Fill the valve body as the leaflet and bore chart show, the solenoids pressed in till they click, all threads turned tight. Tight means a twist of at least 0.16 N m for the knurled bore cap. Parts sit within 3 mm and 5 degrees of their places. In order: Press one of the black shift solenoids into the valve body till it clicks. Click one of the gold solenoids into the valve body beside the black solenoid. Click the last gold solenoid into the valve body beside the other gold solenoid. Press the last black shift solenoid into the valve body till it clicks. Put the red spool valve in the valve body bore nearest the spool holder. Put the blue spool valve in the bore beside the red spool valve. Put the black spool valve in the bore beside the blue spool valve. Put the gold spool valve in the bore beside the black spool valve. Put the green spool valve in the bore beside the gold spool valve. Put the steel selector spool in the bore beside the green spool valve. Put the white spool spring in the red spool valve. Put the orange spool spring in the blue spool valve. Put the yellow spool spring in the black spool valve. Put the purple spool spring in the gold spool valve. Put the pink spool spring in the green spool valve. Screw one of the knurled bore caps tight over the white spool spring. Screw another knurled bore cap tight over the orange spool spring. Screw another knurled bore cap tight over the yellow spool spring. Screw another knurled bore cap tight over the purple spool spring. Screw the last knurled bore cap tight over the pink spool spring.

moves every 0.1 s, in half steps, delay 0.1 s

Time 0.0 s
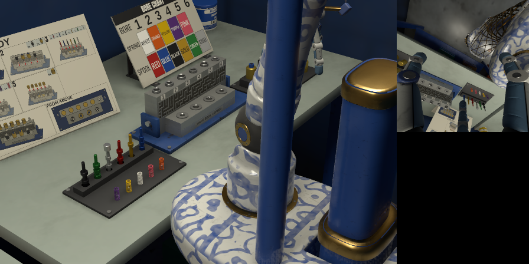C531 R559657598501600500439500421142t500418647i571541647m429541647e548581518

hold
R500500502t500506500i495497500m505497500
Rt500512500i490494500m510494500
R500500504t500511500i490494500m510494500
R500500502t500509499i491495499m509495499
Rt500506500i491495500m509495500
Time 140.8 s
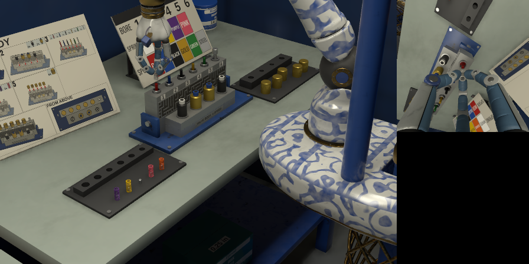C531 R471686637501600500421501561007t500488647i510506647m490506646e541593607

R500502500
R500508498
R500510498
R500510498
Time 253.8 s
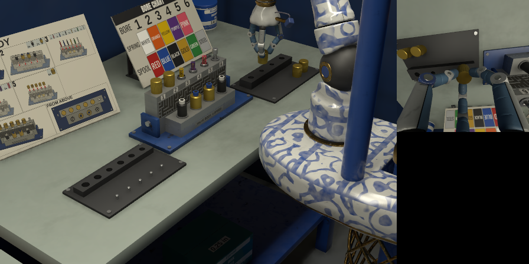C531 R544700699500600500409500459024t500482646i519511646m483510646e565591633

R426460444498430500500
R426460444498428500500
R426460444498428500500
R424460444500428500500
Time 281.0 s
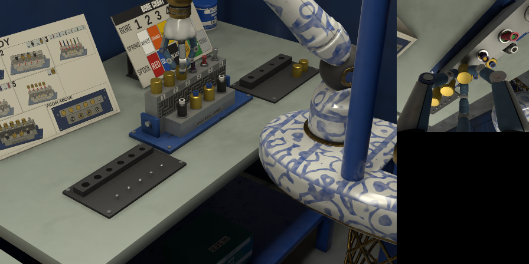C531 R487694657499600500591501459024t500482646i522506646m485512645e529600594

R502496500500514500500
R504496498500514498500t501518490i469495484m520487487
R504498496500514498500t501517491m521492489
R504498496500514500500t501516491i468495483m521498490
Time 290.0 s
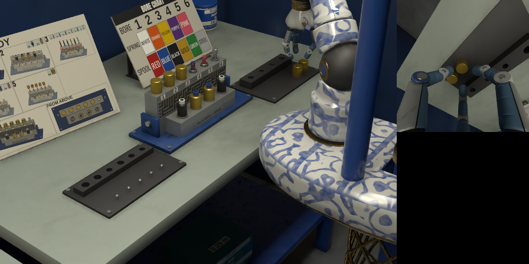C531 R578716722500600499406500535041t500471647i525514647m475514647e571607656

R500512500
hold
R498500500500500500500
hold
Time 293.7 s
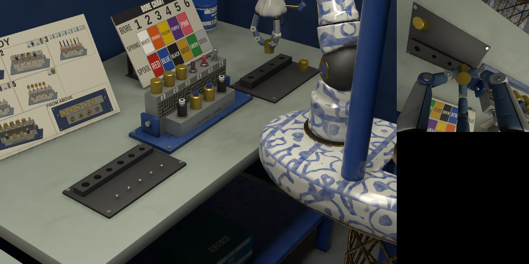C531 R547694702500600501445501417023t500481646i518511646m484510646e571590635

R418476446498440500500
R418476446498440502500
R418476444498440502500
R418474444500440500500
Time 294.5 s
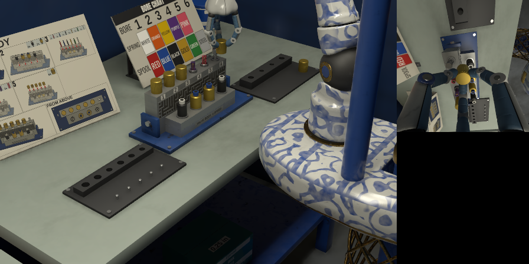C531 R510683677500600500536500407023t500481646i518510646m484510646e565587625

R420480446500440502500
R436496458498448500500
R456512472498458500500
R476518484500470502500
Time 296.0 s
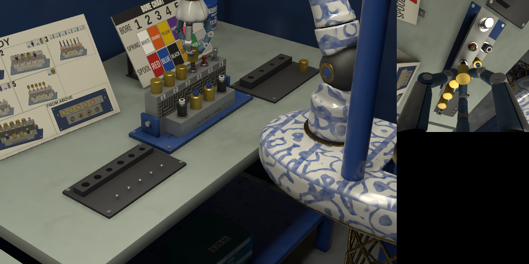C531 R495685667499600499575500434023t500481646i518510646m484510646e559590627

R502512502
R500510500
R500510500
R500510500
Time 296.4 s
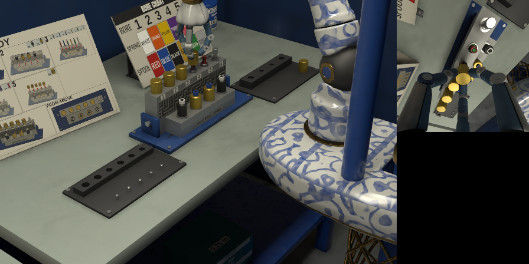C531 R495688667499600499575500434023t500481646i518510646m484510646e559590628

R500510500
R500510500
R500510500
R500510500
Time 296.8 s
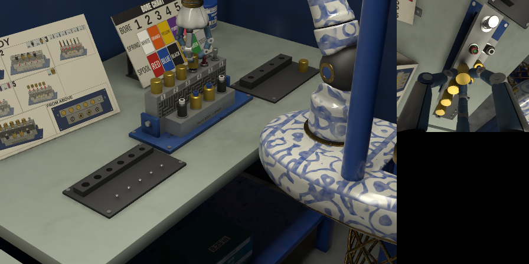C531 R495690667499600499575500434023t500481646i518510646m484510646e558591629

R500510500
R500510500
R500510500
R500510500
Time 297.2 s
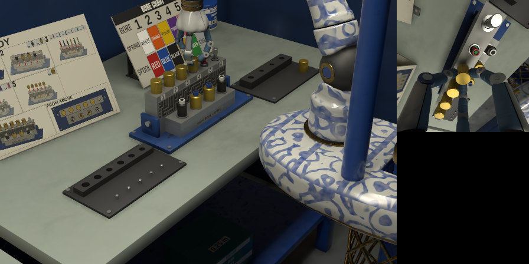C531 R495693667499600499575500434023t500481646i518510646m484510646e558592630

R500510500
R500498500
R500498500
hold
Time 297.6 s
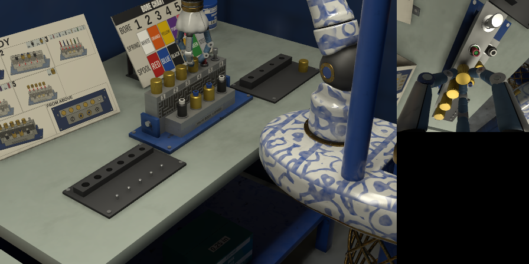C531 R495693667499600499575500434023t500481646i518510646m484510646e558592630

hold
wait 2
R500500500500546500500
R500500500500590502500
R500500500502606502500
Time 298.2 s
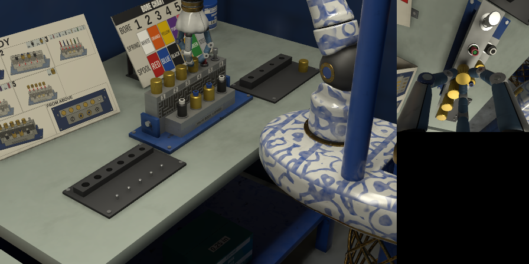C531 R495693667499600500557500418023t500481646i518510646m484510646e557591628

R500498500500606500500
R500498500500606500500
R500498500500608502500
R500498498500606502500
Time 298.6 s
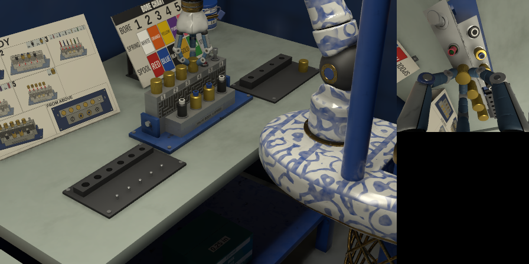C531 R495693667499600500479500402023t500480646i518510646m484510646e554591625

R500498498500606500500
R500498498500606500500t500520489i475485484m524486484
R500498498500606500500
R500498498500606500500
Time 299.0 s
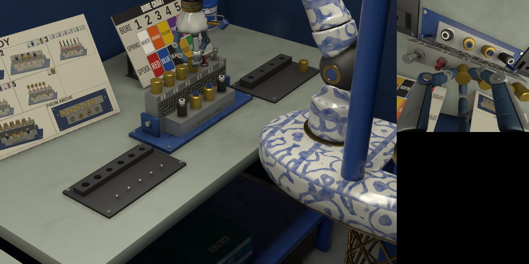C531 R495693667500600501414500449023t500480646i518510646m484510646e551591622

R500498498500606502500
R500498498500606502500
R500498498500606500500
R498498496500606500500e480502480
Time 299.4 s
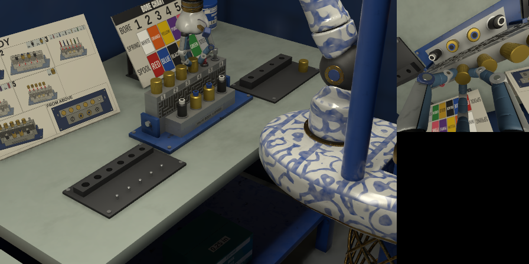C531 R495693667500600501402500518023t500480646i518510646m484509646e549591620

R498498496500608500500
R498498496500606500500
R498498498500606502500
R498498498500608502500
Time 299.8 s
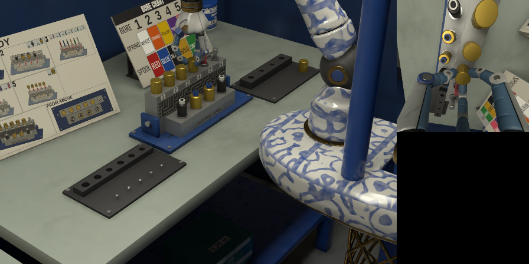C531 R495693667501600500455500589023t500480646i517510646m483509646e545592615

R498498498498606500500
R496498498498606500500
R496498498500606500500
R496498498500606502500
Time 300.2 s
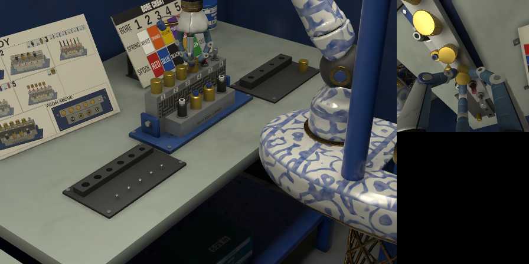C531 R495693667501600499534501594023t500480646i517510646m483510646e541593612

R498498498500606502500
R498498498500606500500
R496498498500606500500e478512476
R496498498500606502500
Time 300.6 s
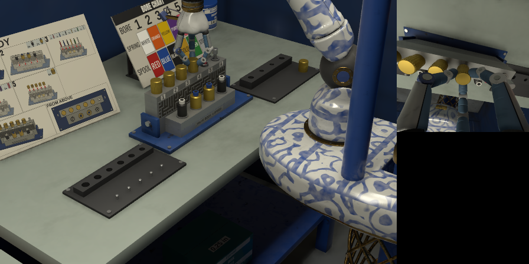C531 R495694667500600499592500539023t500481646i517510646m484510646e538594608

R498498498500606502500
R498498498498608500500
R498498498498608500500
R496498498500608502500i475485484m523485485
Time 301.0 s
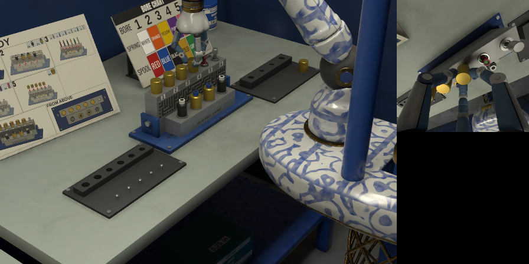C531 R495694667500600499591500459023t500481646i518510646m484510646e533597603

R498498498500600502500e470520472
R498498498498560500500
R498496498500520500500
hold
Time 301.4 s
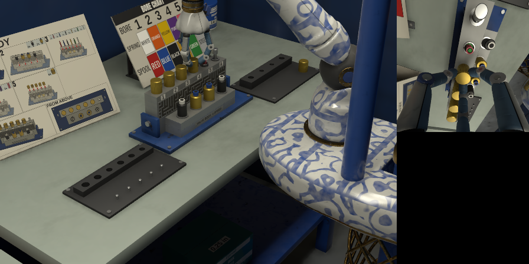C531 R495694667499600500554500416023t500480646i519509646m485510646e529600599

hold
R498494498t500516493i480489489m517489490
R498492498500494500500t500505498i493496497m506496497
R498488498500474500500t500499500i501500500m499500500
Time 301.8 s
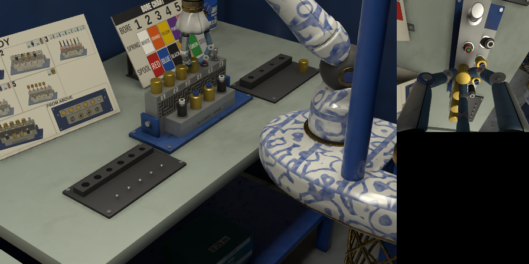C531 R495693667499600500554500416024t500480646i519510646m484510646e529600599

R498482500500446500500i501500500m499501500
R500482500500416500500t500499499i500500499m498501500
R502488500500394500500t500498500i500499499m498502500
R502494502500386500500i501501500m497502500
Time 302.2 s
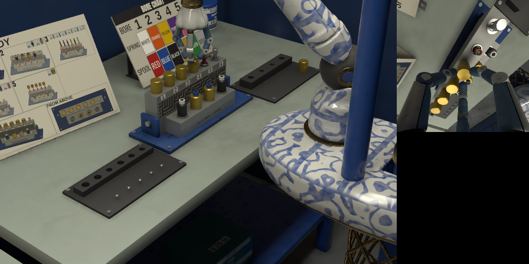C531 R495690667500600499592500461028t500478646i521511646m482511646e534596603

R502498502500384500500t500497500m496502500
R500500500500384500500t500498500i501502500
R500500500502384500500t500498500
R500498500502384500500
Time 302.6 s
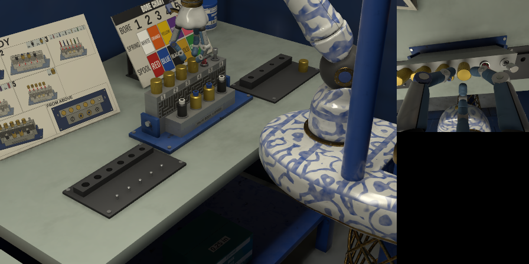C531 R495690667500600499588500547034t500475646i522512646m479512646e539593608

R502500500500384500500m499501500
R500500502500384500500m499501501
R500500500500386500500
R500498500500384500500
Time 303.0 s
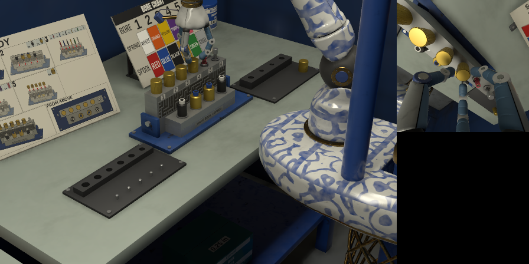C531 R495690667501600500529500596035t500474646i522513646m478513646e542592611

R500498500500384500500
R500500500500384498500
R502500500500386498500
R500500502500386500500
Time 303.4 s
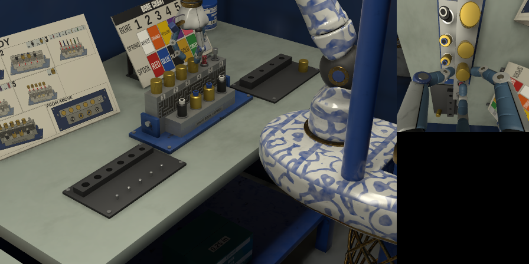C531 R495690667501600500436501576036t500474646i522513646m477513647e547591615

R500500502500384500500e510498510
R500500500500384500500
R500500498500384498500
R502500500500382498500
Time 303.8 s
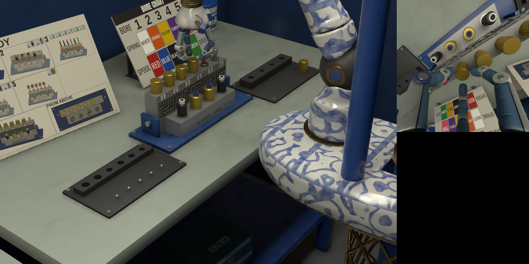C531 R495690667500600501400500509036t500474646i522513646m477513647e549590617

R502500500500382500500
R500500500500386500500
R500500500500386500500
R500502500500384500500
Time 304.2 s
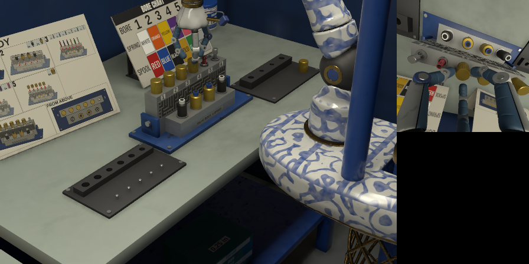C531 R495690667500600500439500421036t500474646i522513646m477513647e553590622

R502504500502384500500
R502508500502384498500
R500508500500382498500
R500508500500384500500
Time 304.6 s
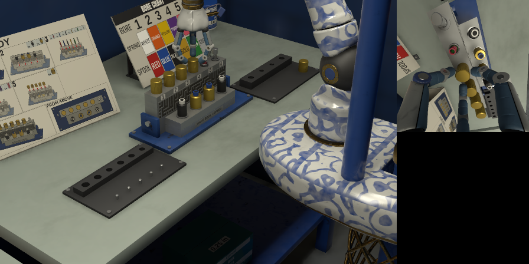C531 R495691667499600501513501401036t500474646i522513646m477513647e555590624

R500506500500392500500t500502501i498499501m503498500
R500502500500426500500t500504501i497498501m505497500
R500502502500462500500t500504500i496498500
R502500500500484500500t500506500i495497500m505497500
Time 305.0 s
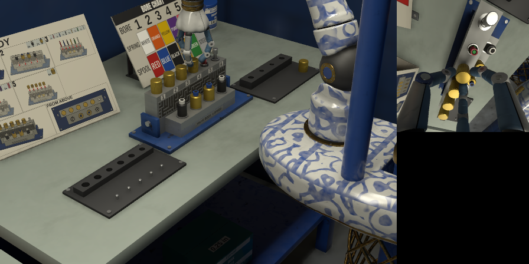C531 R495692667499600500574501432029t500478647i520512647m481511647e557591629

Rt500506500i495497500m501499500
R500500500t500504498i494496497m507496497
Rt500512494i485491491m517491491
R500500500500508500500t500515492i481488488m522488488
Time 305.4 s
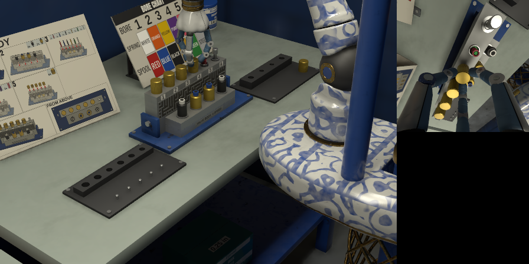C531 R495692667499600500575501434025t500480647i518511647m482510647e557591629

R500500500500546500500i481489489m520489488
R500498500500586500500
R500498500500604500500t500515493i480490489m520488488
R500498500500608502500t500517491i477489486m522487486
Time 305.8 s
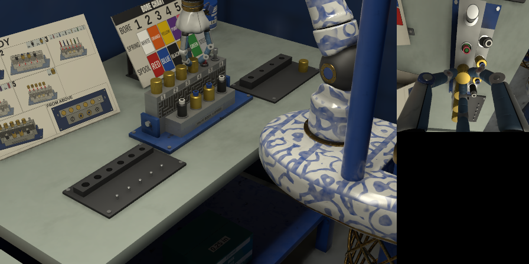C531 R495693667499600500539500408024t500480646i518509646m483510646e556591627

R500498500500606502500t500519490i474488484m525485484e484496478
R500498500500604500500t500520489i473487483m526485483
R500498498500608500500
R500498498500608500500i473487483
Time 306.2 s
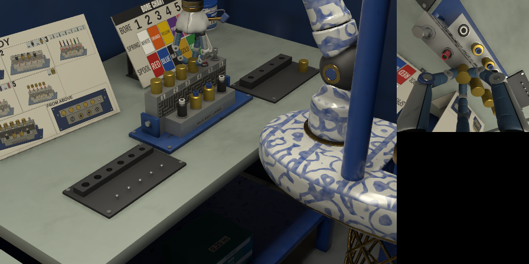C531 R495693667499600501450500413024t500481646i518509646m483510646e552590622

R500496498500606500500
R500496498500604500500
R498498498500606502500
R498498498500606502500
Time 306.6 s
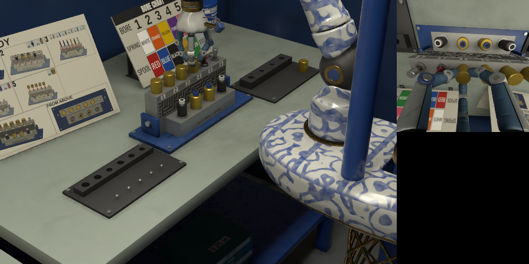C531 R495693667500600501403501477024t500481646i518509646m483510646e549591619

R498496498500606500500
R498496498498606500500
R498496498500608502500i473488483
R498498498500608502500
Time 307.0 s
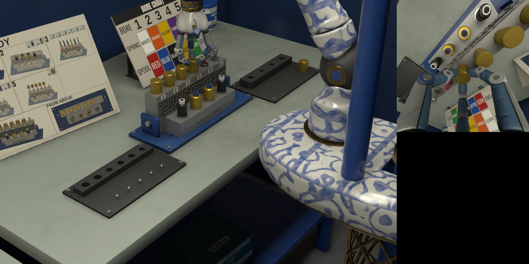C531 R495693667501600500417501556024t500480646i518509646m483510646e546591616

R498498498500606502500e482506482
R498496500500606500500
R498496500500606500500
R498496500500606502500
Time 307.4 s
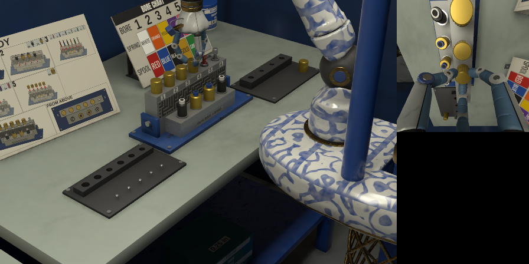C531 R495693667501600500474500597024t500481646i517510646m482510647e544592614

R498496498500606502500
R498498498498608500500
R498496500498606500500
R498496500500606502500
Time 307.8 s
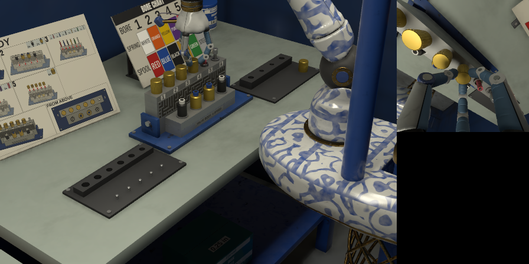C531 R495693667501600499553501585024t500481645i517510646m482510647e540593610

R500496498500608502500e480508476
R500496498500606500500
R498496498500606500500
R500496498500606500500
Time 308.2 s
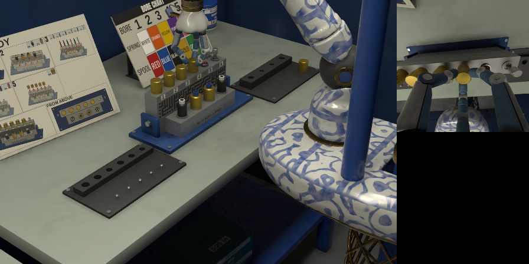C531 R495693667500600499600500510024t500481645i518510646m483511647e535596605

R500496498498608500500
R500498498498606500500t500518491i472488483m526484482
R500496498500606500500
R498496496500600500500
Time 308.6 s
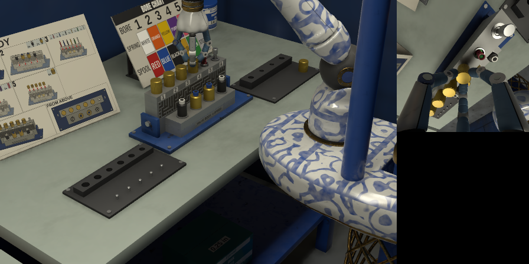C531 R495693667499600500575500433024t500481646i518510646m483510646e530599600

R498496496500560500500
R498496496500520500500
hold
hold
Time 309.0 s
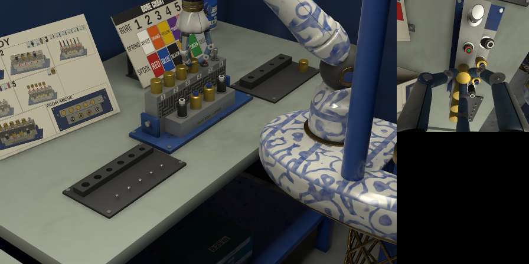C531 R495693667499600500553501415024t500481646i518510646m483510646e528600598

R498494498t500515493i478491488m520489488
R498492498500494500500t500505498i492497497m507496497
R498490496500474500500t500499500i501500500m499500500
R500486498500448500500t500499500i501500500m499500500
R500486498500416500500t500499500i500500499m498501500
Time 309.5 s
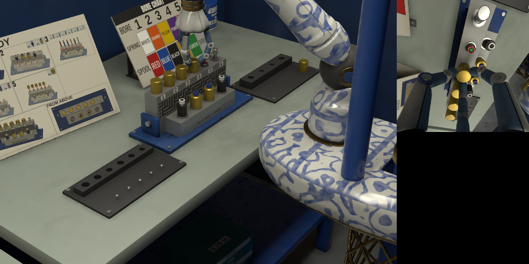C531 R495692667499600500564500423027t500479646i521512647m483510646e529600599

R500492500500394500500t500498500i500500499m497502500
R502496502500386500500t500497500i502501500m497502500
R502498500500384500500t500497500m497502500
R502498500500384500500t500497500i502501500m497502500
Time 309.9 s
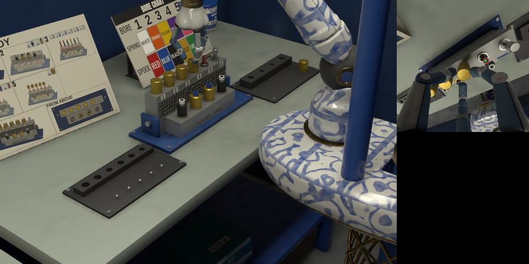C531 R495690667500600499600500493031t500477646i521512647m480512646e535596603

R500498500500384500500i501501500m498501500
R500500500500384500500
R500500500502384500500e514494514
R500500502502384500500
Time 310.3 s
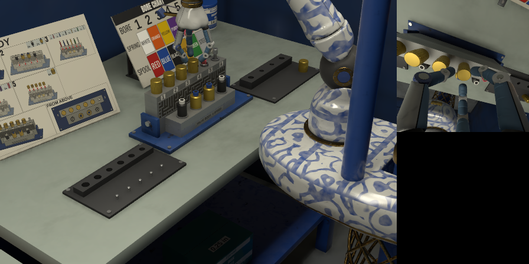C531 R495690667501600499568500574035t500474646i523513647m478513646e540593608

R500500500500384500500
R502498500500384500500
R500498500500384500500
R500500500500384498500
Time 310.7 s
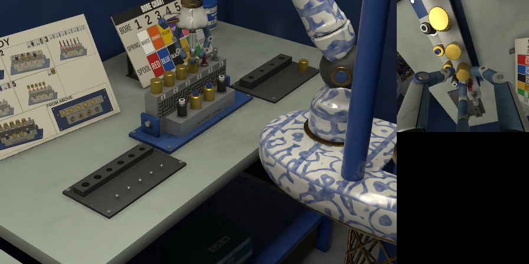C531 R495690667501600500474500597035t500474646i522513647m478513646e544591613

R500500500500386498500
R500500500500386500500
R502500500500384500500
R502498502500384500500
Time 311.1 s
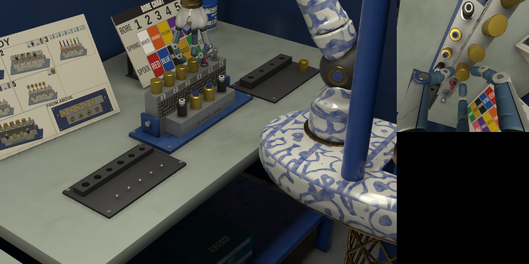C531 R495690667501600501409500541035t500474646i523513647m478513646e548591616

R500498500500384498500
R500500500500384498500
R500500500500382500500
R500500500500386500500
